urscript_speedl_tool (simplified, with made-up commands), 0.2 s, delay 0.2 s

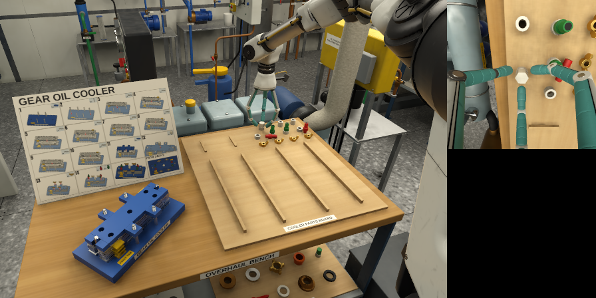R 150 594 1054, 0 100 0, -20 0 -98, 33, tips 0 -23 199, 20 12 200, -20 12 200. Base. Camera 1483, 0 56 83, 100 -1 0

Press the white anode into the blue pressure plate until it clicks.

speedl(in_tool([0.000, 0.000, 0.000, 0.00, 0.00, 0.00]), a=5)
rq_move(222)
set_thumb([0.000, 0.013, 0.000])
set_index([-0.013, -0.007, 0.000])
set_middle([0.011, -0.008, 0.000])
set_base([0.000, 0.000, 0.00])
